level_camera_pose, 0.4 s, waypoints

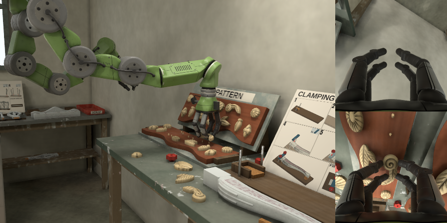R 158 302 1234, 0 100 0, 76 0 65, 29, tips 18 -23 146, 18 22 146, -18 17 146, -18 -15 146. L -182 166 1705, 45 80 40, -78 13 61, 19, tips 19 17 147, 18 -18 147, -18 -18 147, -18 17 147. Base. Camera 371, 0 17 99, 100 -2 0
R540576559500600500576500565029t500500500i500500500m500500500r500500500 L454541676545580540422513561019t500500500i500500500m500500500r500500500 B500500500

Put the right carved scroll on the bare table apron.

R539579559500600500574500567016t500515495i500482493m500481492r500512496 L454542676545579541422513561020t500501500 B499500500
